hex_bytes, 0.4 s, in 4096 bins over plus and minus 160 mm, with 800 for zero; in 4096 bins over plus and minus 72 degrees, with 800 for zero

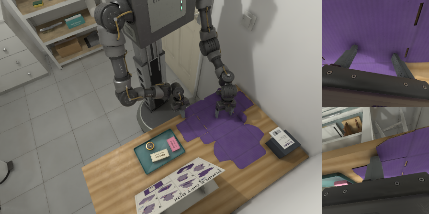R 79 1096 585, 20 91 -37, 88 0 48, 0. L 345 1095 584, 4 98 -21, 98 0 19, 84. Base. Camera 1851, -5 86 51, 100 6 0

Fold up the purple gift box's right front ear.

79C833726800800800FF88008008008008008003B77FF8007FF
